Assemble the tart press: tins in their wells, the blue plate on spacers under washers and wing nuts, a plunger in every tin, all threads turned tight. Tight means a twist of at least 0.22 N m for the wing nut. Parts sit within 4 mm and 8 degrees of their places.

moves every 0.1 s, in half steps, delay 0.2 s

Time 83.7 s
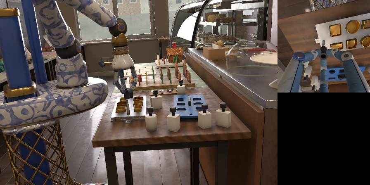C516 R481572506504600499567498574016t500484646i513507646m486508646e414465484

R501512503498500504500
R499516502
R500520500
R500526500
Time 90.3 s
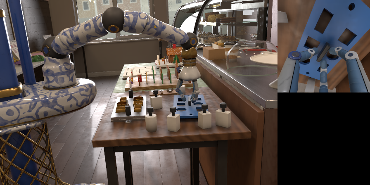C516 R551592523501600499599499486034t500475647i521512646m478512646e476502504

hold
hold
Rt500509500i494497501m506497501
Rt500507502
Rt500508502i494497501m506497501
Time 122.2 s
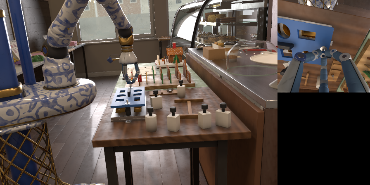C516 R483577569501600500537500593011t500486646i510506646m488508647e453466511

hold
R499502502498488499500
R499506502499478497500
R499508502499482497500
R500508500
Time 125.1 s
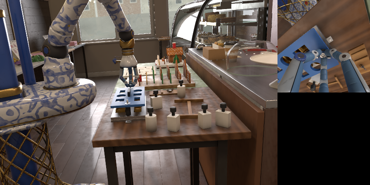C516 R484581570500600498591500542011t500485647i511505646m488507647e453462521

R500498500t500503499i497499499m503497498
R500500500t500499500i501500500m499500500
Rt500499500i501501500m499501500
R500498500t500498500i502501500m499501500
R502496501t500498500i502501500m498501500
Rt500495499i506504499m496502499
R504496500t500490499i510507499m491505499
R506496501t500486500i514509500m488507500
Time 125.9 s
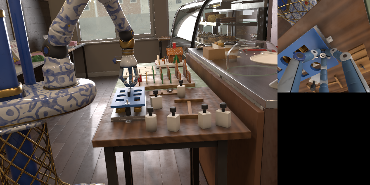C516 R484581570500600498591500542017t500482647i513506647m485509647e453462520

R508496502501500498500t500489500i512508501m489506500
R508496502503500499500
R508498502
R508500502i501501500
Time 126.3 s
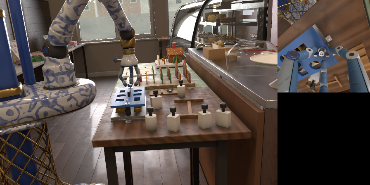C516 R485580570501600498591500542040t500470647i524513646m476514647e453462520

hold
hold
hold
R502500519
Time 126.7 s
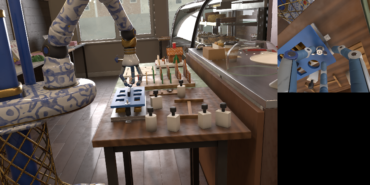C516 R486580571501600499591500542050t500467647i529516647m472516647e454463520

R506500537
R518500539
R530500529501500498500
R539500511
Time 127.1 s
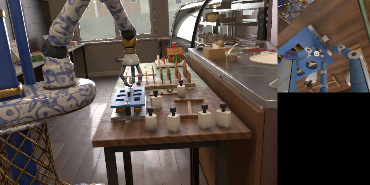C516 R487580574501600499591500542050t500467647i529516647m471516647e456464522

R542500497
R534500477
R523500464e493498483
R504500457t500502500
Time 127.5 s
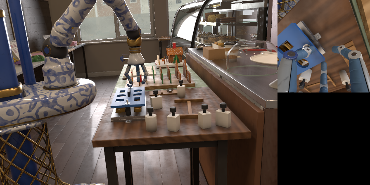C516 R494580577501600500591499542051t500465647i529516647m471516647e460468523

R485500459t500501500
R468500470
R458500485
R458500508t500497500
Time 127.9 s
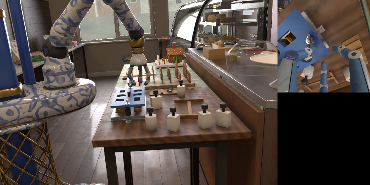C516 R496580570501600500591499541049t500469646i529516647m471516647e457466519

R463500524
R479500536t500496501
R496500543t500496501
R518500540
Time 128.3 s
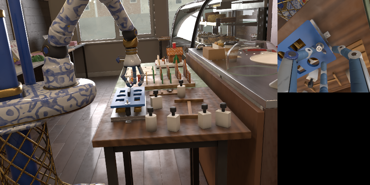C516 R488580570502600500591498542049t500469646i529516647m471516647e454463520

R534500531
R541500512t500503499
R541500494t500505499
R533500474t500506499
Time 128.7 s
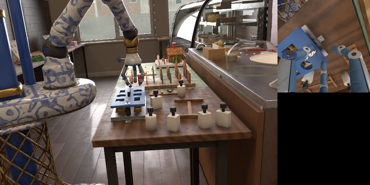C516 R490580577501600500591499542053t500462647i529516647m471516647e458465524

R522500462
R501500458t500504499
R482500460
R466500474
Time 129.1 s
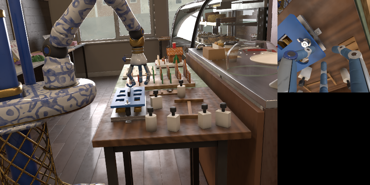C516 R497580574501600500591499541050t500468646i529516647m471516647e460468521

R459500488t500498501
R459500510t500496501
R465500525t500495502
R481502537t500494502
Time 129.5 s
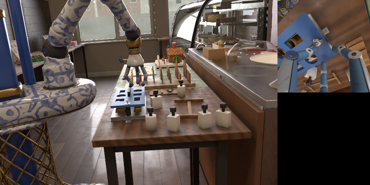C516 R491580568502600500591498541047t500472645i529516647m471516647e455465518

R498500544t500495501
R519500541
R535500529e524516519
R543500508t500503499
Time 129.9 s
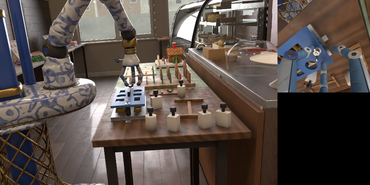C516 R487581574502600499591499542052t500464647i529516647m471516647e456464522

R542500492t500505499
R532500473t500506499
R518500460t500506499
R499500457
